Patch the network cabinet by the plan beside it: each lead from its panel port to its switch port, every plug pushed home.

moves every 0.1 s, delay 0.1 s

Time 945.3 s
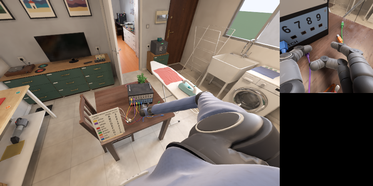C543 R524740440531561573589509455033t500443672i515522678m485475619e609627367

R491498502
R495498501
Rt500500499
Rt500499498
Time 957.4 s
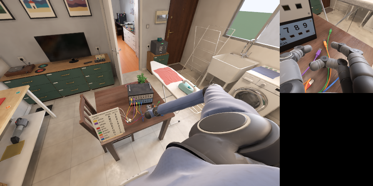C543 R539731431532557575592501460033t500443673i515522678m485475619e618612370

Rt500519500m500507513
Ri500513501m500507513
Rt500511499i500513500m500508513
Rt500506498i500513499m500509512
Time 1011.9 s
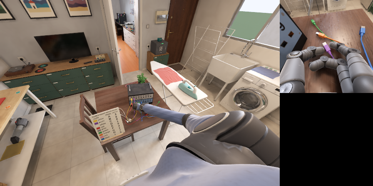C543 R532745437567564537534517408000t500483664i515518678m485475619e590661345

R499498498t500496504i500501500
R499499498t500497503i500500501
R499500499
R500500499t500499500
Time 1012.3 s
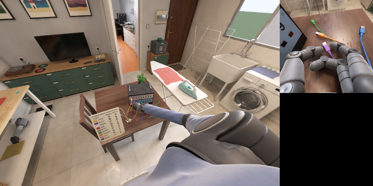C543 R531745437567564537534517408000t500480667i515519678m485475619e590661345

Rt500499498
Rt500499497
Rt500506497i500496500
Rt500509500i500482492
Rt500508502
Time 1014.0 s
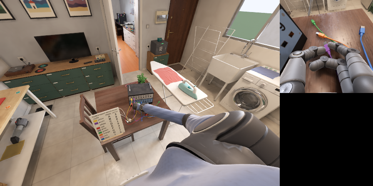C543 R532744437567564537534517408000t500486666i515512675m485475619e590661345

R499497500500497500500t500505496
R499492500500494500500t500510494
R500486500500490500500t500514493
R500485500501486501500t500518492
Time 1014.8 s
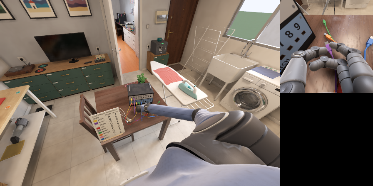C543 R530739438546565560564522426000t500493666i515519677m485475619e609646350

R497494499500479505500e531455520
R496494499500478504500e527452522
R496495499500479504500e522452522
R498495499500480504500e518456518
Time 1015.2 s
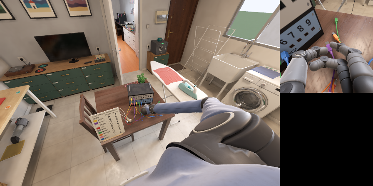C543 R528737438523567571582526449000t500494666i515519678m485475619e619625361

R498496499499482503500
R499496499499486502500
R499497499500491502500
hold
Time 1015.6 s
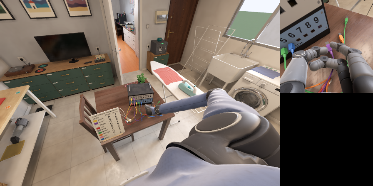C543 R527736438506568573590528466000t500494666i515519678m485475619e624615364

R499498499500498501500
hold
hold
hold
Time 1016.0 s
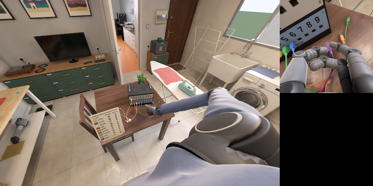C543 R527736438505568573590529467000t500494666i515519678m485475619e625614364

R498496499500499500500
R495493499500498499500
R492488499500498498500
R488484499499497498500
R482483499498494500500
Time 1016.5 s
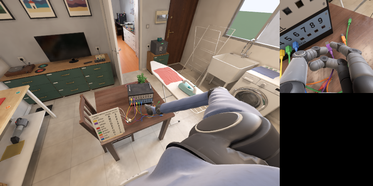C543 R524733438504568573591528470000t500494666i515519678m485475619e625613365

R478484499498492502500
R476488502498491504500
R476494505497491505500
R480499510498494504500
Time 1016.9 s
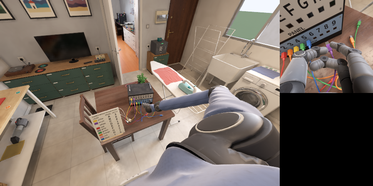C543 R515728438493570571593530479000t500494666i515519678m485475619e625611366

R484502512
R490502510500499500500
R494500504
R498499501
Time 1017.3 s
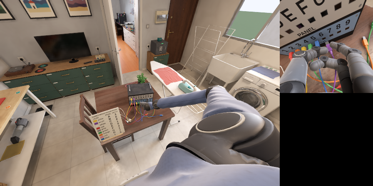C543 R509730443489571570593531483000t500494666i515519678m485475619e622613367

R499498500
R499498500
hold
hold
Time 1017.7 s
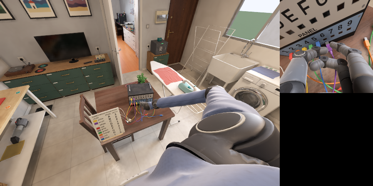C543 R508730443489571570593532483000t500494666i515519678m485475619e621613367

hold
R499498501
R498498503500500501500
R498498503
R499498501
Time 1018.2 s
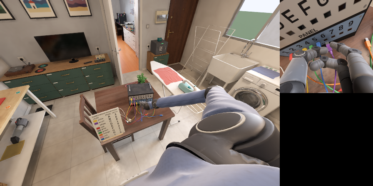C543 R508730445488571570593532483000t500494666i515519678m485475619e621613367

R499498501
R499498501
R499498500
hold
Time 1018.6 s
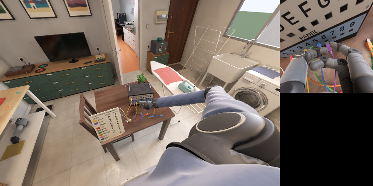C543 R508730445488571570593532483000t500494666i515519678m485475619e620613368

hold
R499497500499500501500
R499496501498500501500
R500496501
hold
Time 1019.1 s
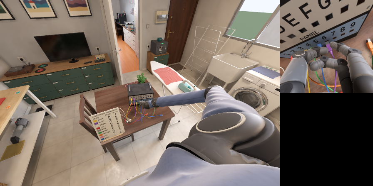C543 R507729446488572568593533482000t500494666i515519678m485475619e621613368

R499497500
R499497500
R500498500
hold
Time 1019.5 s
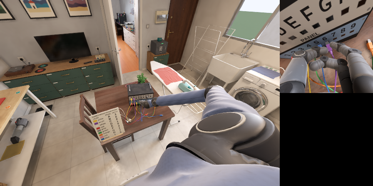C543 R507729446488572568593533482000t500494666i515519678m485475619e621613368

R500499499
R499500499
R499499499
hold
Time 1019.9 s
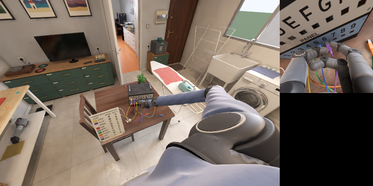C543 R507729447488572568593533482000t500494666i515519678m485475619e620613368

R500497500
hold
hold
hold
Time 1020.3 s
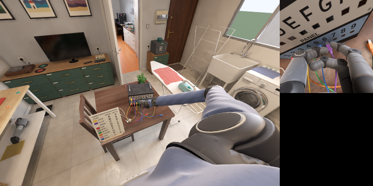C543 R507729447488572568593533482000t500494666i515519678m485475619e620613368

hold
R500498499
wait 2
R500499500
R500498500500500501500
R500498500499500502500t500488506
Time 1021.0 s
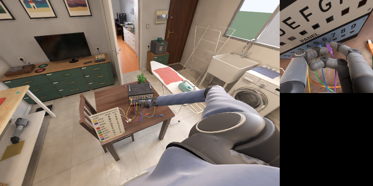C543 R507729447488572568593533482000t500502661i515509674m485475619e621613368

hold
R500498500
hold
R499498500500499501500
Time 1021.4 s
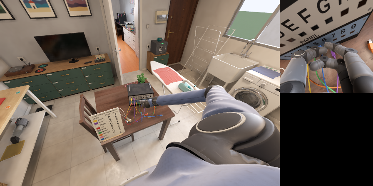C543 R507729448486573568592534482000t500490667i515502671m485475619e621612368

R499498499
Rt500497500
Rt500497499
Rt500498498
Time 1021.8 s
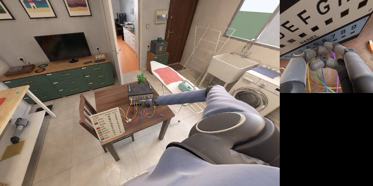C543 R507729448485572567592535482000t500489667i515501671m485475619e621612368

Rt500499500
Rt500500501
R501498498t500500502
R503496496t500501502
R506493493t500500502
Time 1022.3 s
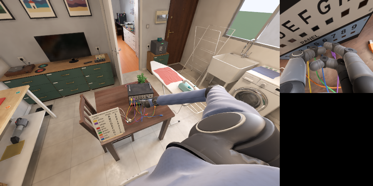C543 R508729447485572567592535482000t500488667i515501671m485475619e622612367

R508491492
R509492491501500499500t500499501
R514499490503500495500
R518506487505500491500
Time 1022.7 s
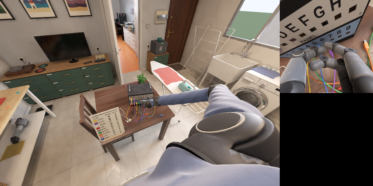C543 R511726445486572568592534483000t500488668i515501671m485475619e625609366

R519508486507500488500
R520509486507500488500
R520509486507500488500
R520509486508500488500
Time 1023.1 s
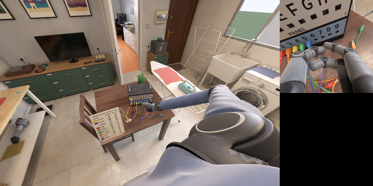C543 R520730440497567574597520486000t500488668i515501671m485475619e625610366

R519508486508500488500e485501511
R518507488507501489500e481497516
R512504492505501493500e484496514
R505502495e490497509
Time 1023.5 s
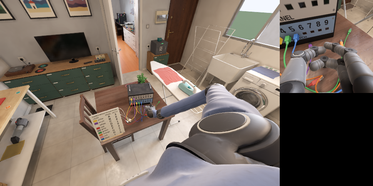C543 R529734435507560580599506487000t500488668i515501671m485475619e618610371

R501499498
R500498499500500499500
R500498499500500499500
hold
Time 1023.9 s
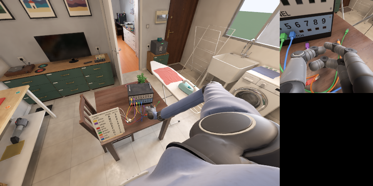C543 R529734434508559580599505487000t500488668i515501671m485475619e617609372

hold
hold
Rt500486502i500518507
Rt500475508
Rt500473509i500515506
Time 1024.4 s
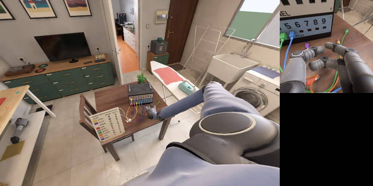C543 R529734434508559580599504487000t500476671i515513676m485475619e617609372

Rt500474505
Rt500478501
Rt500482499
Rt500486498
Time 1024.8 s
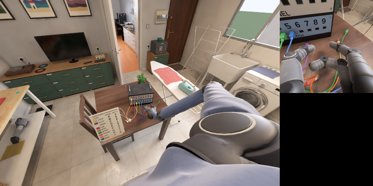C543 R529734434508559580599504487027t500446676i515518678m485475619e617609372

hold
hold
R496503501500497500500t500499499e495498504
R493508503500494500500t500501499e490495509
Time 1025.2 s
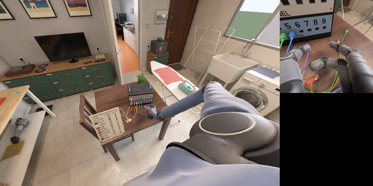C543 R529735435507559581599504488035t500439674i515518678m485475619e616608373

R491509505501493500500e488493511
R491509503500493500500e488494511
R490507502500495500500e488497509
R489505500500497500500e489498507
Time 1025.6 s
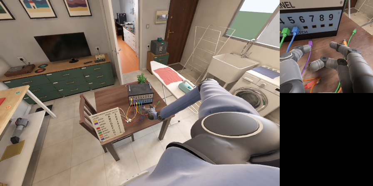C543 R525739437500558581600504497034t500440674i515518678m485475619e611606378

R488503498500497500500e489499507
R488502499e490500506
R493504499500499500500e493502503
R497504499
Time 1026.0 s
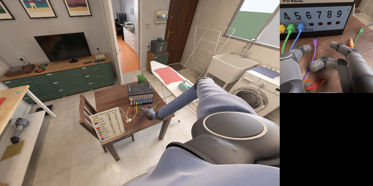C543 R521742437497558581600504500034t500440674i515518678m485475619e606606381

R499505498
R499504498
R503501498500501500500
R508499497500502500500t500501499
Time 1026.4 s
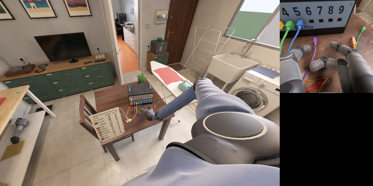C543 R521744437497558581600505500034t500440673i515518678m485475619e605607381

R511499497500502500500t500500498
R511499497500502500500t500497497
R511499495500504499500t500496497
R512498493500505499500t500501499
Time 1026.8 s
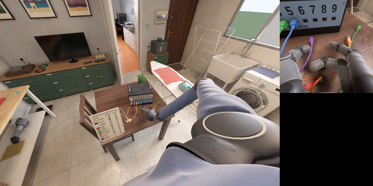C543 R526744436501559581600505496036t500438671i515518678m485475619e607607380

R512498492500506500500t500503501
R513498492500506500500t500503502
R512498493500506500500t500501502
R512498493501506500500t500502502
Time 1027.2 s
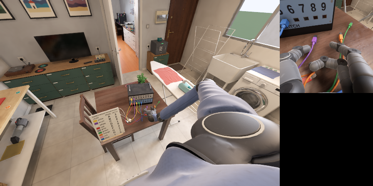C543 R531744433507559580599505488034t500440672i515518678m485475619e609607378

R512499492501506500500t500501501
R512499492500505499500t500500501
R512499492500505499500t500501499
R511498493500506500500
